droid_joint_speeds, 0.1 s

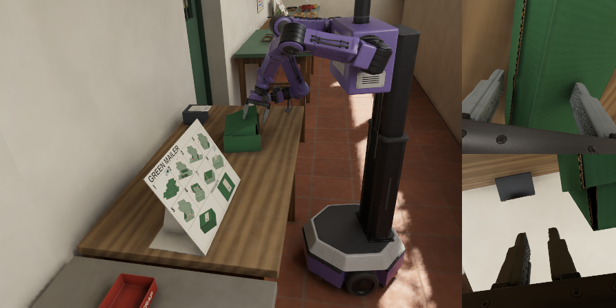R joints 108 -10 3 129 -32 125 -38, 464 -223 134, 98 -4 -18, 4 100 2, 25. L joints 110 0 50 93 -73 -58 16, 497 -32 117, 29 0 -96, 96 -1 29, 84. Torso joints 819. Base. Camera 515 1518 781, 6 -88 -48, -100 -2 -8

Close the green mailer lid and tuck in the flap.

[0.00, 0.00, 0.00, 0.00, 0.00, 0.01, 0.00, 0.73, -0.29, 0.07, 0.19, -0.32, 0.68, -0.42, -0.48, 0.04, 0.001, 0.000, 0.000, 0.00]
